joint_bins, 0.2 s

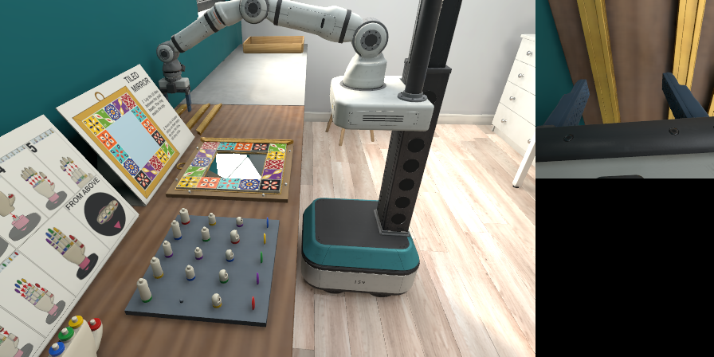R joints 1 70 49 -1 61 89, 790 -20 44, -1 -1 -100, -100 0 1, 81. Torso joints 505. Base. Camera 262 1230 502, 11 -84 -53, -99 -11 -3

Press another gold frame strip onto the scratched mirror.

127 133 126 128 126 129 187 128 128 128 128
